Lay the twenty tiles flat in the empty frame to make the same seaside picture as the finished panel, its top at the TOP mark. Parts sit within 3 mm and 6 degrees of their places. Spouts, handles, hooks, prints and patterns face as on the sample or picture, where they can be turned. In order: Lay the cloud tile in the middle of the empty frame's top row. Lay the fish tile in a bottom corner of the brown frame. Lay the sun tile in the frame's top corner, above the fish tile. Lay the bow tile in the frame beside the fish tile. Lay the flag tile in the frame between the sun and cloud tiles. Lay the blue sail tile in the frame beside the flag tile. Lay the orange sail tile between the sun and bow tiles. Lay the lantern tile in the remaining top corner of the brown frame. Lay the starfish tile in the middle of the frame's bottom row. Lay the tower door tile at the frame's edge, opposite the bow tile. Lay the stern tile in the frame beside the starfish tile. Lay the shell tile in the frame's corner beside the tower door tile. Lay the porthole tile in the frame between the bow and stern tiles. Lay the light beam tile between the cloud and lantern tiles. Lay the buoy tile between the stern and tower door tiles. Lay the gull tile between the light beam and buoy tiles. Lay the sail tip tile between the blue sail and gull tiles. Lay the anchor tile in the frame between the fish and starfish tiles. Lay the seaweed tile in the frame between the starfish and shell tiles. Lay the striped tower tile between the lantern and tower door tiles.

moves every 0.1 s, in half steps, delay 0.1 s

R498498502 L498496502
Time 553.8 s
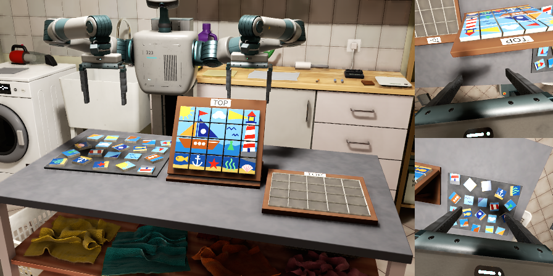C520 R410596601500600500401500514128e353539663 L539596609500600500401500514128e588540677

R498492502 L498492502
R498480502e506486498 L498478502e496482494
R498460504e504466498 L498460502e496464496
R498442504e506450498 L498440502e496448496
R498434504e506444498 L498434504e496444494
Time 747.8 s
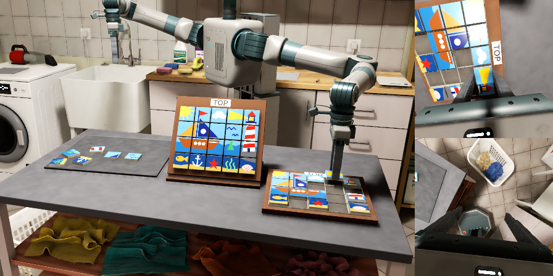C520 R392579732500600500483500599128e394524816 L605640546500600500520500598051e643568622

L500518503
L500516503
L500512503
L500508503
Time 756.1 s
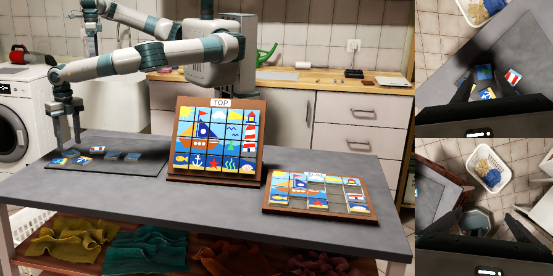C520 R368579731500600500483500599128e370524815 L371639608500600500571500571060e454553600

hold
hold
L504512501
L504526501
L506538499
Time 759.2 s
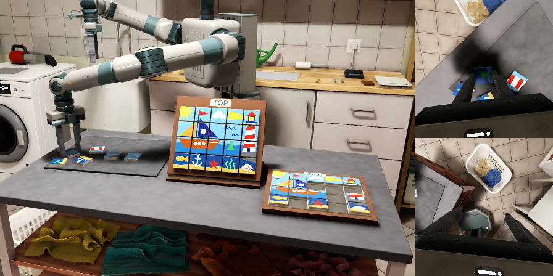C520 R367579731500600500483500599128e370524815 L371647607500600500571499571051e454558600

L524458483499498502500
Re498502496 L546458465500496500500e540470463
L573468443500492500500e566474445
L593472428502490501500e582472435
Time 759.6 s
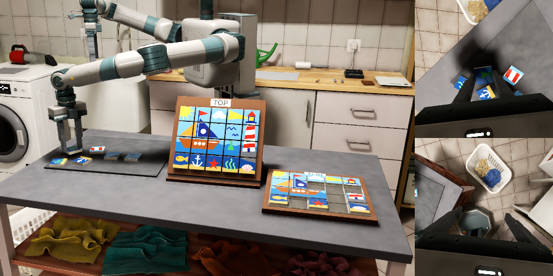C520 R367579731501600500483500599128e370524815 L375642604500600500570500571051e457554597

L609480418502490501500
L616482411501490498500
L622486407501490498500
L622488407501490498500e610490444
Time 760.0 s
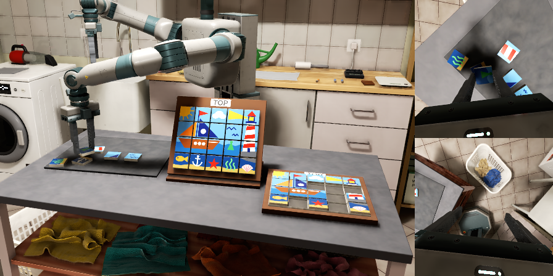C520 R368579731500600500483500599128e370524815 L392638591499600500566500575051e473550585

L620490406500490500500
L618490405500492500500
L618490405498490499500
L618492402500490497500e605500471
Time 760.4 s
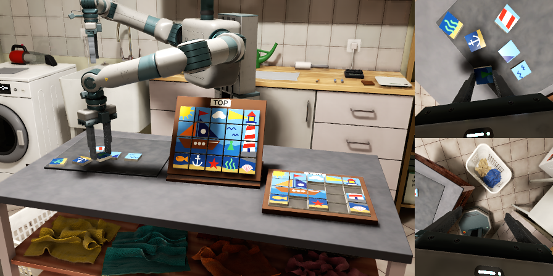C520 R368579731500600500483500599128e370524815 L411637575499600500562500579051e492548576

L617492404500490497500e603498477
L618492405501490498500e602498481
L620494409500490500500e599502484
L623494411500490500500
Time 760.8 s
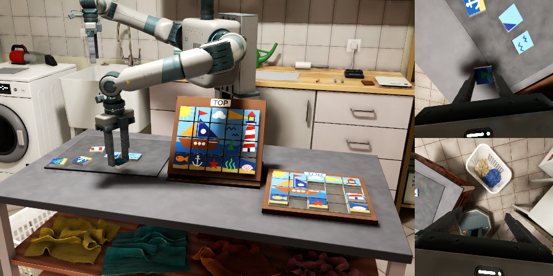C520 R368579731500600500483500599128e370524815 L430636559500600501557499582051e510548571

L627494417500490500500
L630494422498490499500
L634494430498490499500
L638494438498490499500
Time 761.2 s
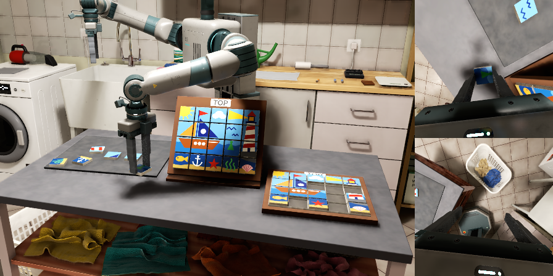C520 R368579731500600500483500599128e370524815 L451636545500600501552499585051e529549570

L642494446500490500500e608508512
L644496453500490500500e609504517
L648496461500490500500
L647498466500490500500
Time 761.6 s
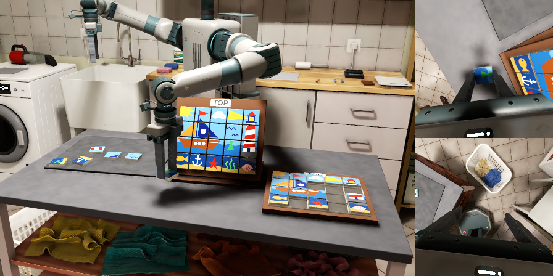C520 R368579731500600500483500599128e370524815 L474635536499600501547500588051e548551571

L648498471498490499500
L648496474498490499500
L648496477498490499500
L651496479501492498500
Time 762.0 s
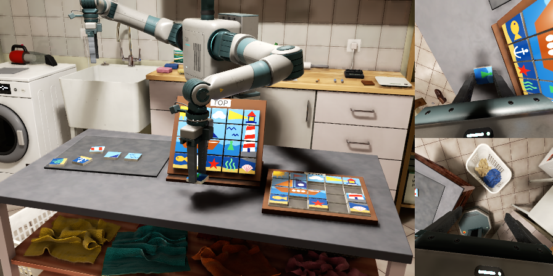C520 R368579731500600500483500599128e370524815 L498635531499600500542500591051e567554576

L651498479501490498500
L652498482501490498500
L652500482500490500500
L650498484498490499500e576524552
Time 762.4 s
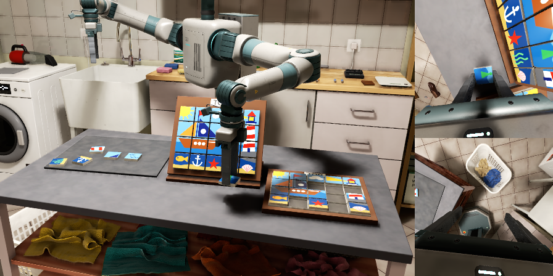C520 R368579731500600500483500599128e370524815 L523635527500600501537499593051e582557584

L652500482498490499500
L650500484498490499500
L650502484500490500500
L651500487500490500500
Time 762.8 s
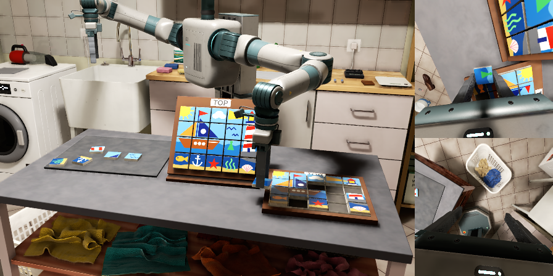C520 R368579731500600500483500599128e370524815 L547636524499600500532500595051e595561593

L651502487498490499500e543512539
L651502487498490499500e535514533
L652504485500490497500e526516528
L648504484498490499500e521508522
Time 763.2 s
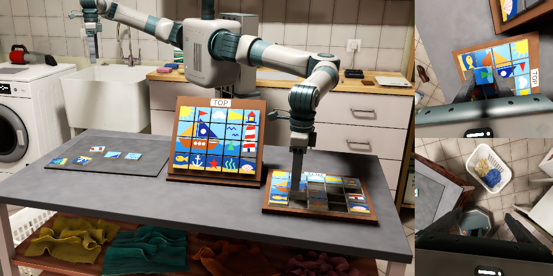C520 R368579731500600500483500599128e370524815 L572637521499600500527500596051e603563600

L635506487498490499500e513504510
L617508491498490499500e508502506
L589508494
L562510496500494497500
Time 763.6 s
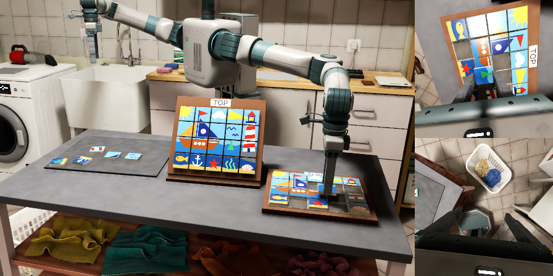C520 R368579731500600500483500598128e370524815 L593638519499600501521500598051e606564603

L535506497
hold
L506498502
hold
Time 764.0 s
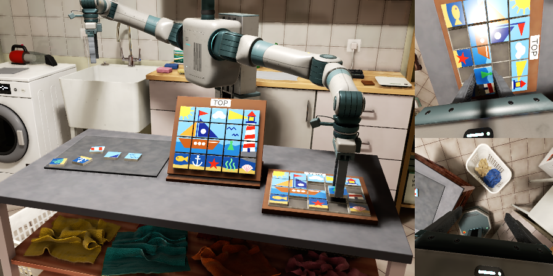C520 R368579731500600500483500599128e370524815 L600639518500600501519499598051e605564603

hold
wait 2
L496496505
hold
hold
